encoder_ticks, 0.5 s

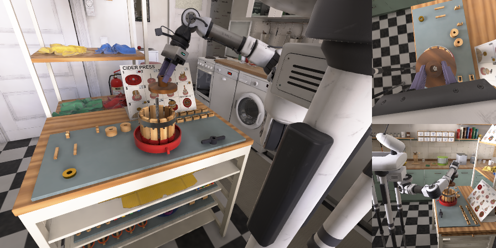R joints 47 100 -68 104 -57 84 -34, 681 155 294, -7 49 -87, 99 13 -1, 37. Torso joints 666. Base. Camera 31 349 477, 79 -37 -49, -39 -92 5
2583,3191,1275,3227,1405,3005,1660,37,666,0,0,2048

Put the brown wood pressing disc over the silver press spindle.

2559,3189,1245,3247,1385,2961,1683,0,667,0,0,2048
